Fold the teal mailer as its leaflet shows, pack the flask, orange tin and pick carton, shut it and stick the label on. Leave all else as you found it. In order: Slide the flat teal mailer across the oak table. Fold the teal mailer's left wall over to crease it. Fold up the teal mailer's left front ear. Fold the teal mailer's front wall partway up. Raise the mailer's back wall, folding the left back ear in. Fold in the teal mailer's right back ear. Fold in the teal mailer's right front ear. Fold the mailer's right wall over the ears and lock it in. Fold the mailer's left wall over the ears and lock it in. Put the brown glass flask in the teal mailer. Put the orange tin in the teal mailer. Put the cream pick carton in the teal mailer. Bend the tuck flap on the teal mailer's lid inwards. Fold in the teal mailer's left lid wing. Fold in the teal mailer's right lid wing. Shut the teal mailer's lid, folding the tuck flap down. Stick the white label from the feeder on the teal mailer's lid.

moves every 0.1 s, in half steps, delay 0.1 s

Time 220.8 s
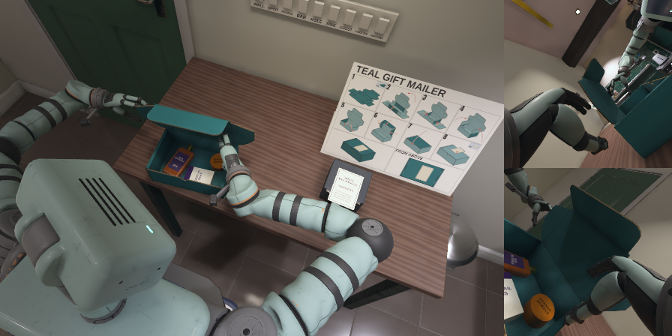C561 R483693369485580558478440577075t512498605i517585606m504585605e560654295 L417692402578560486441580511055t512495604i518427605m503427606e346667348

Rt501494499
Rt501492498
L500498494
R502520507t501491498 L499498477500498500500
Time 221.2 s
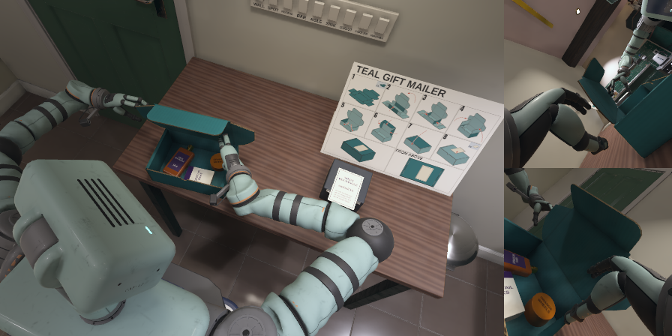C561 R483693369485581557477441578074t512498606i517585606m504585605e560654295 L417692402578560486441580511055t512495604i518427605m503427606e347667348

R502520510t501490498 L498500465
Rt501490497 L498498459
Rt501489497 L502498458
Rt501489497 L506496456500500500500
